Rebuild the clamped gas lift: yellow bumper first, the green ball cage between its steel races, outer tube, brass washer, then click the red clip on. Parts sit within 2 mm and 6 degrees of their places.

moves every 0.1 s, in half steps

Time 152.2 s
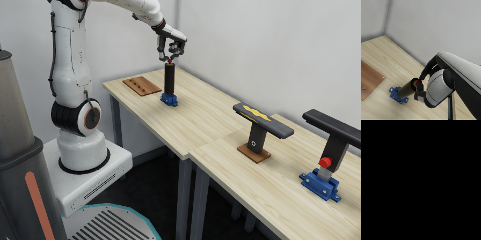C533 R494621559503600503575496566002t525550655i526582657m509564589r486560580l469560572e430531441

R499504498
R499504498
R501504497
R501504497
R499504498
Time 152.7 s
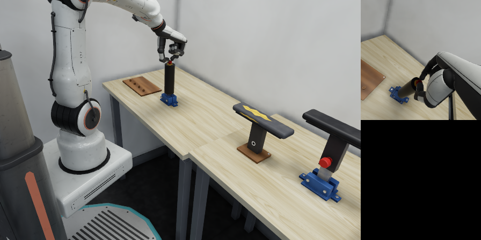C533 R494622559503600503575496566002t525550655i526582657m509564589r486561579l469560572e430531441

R499504498
hold
hold
Rt502518491i503483491m500499501r500500501l501499501
Rt504527485i505475485m500499502
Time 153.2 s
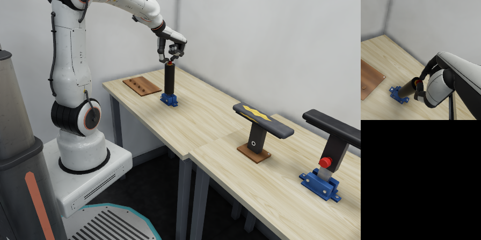C533 R494622559503600503575496566002t525550655i525582657m509564589r486561580l469559572e430531441

R501502497t504529483i506473482m500500501
Rt504530483i506472482m500500499r499500499
R499506498l500500499
R500508500i506472481r500501499
R500512500
